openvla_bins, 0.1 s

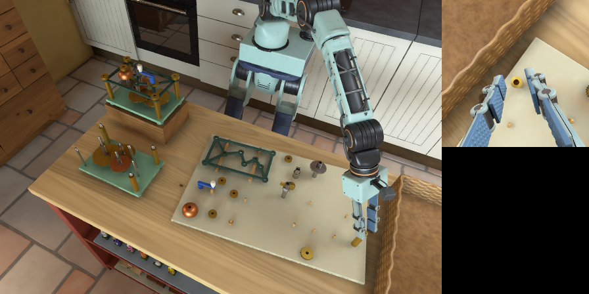R 392 218 816, 23 87 43, -86 39 -33, 32. Base. Camera 1703, 1 -63 -77

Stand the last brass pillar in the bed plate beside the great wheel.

128 131 132 128 128 128 59 128 128 128
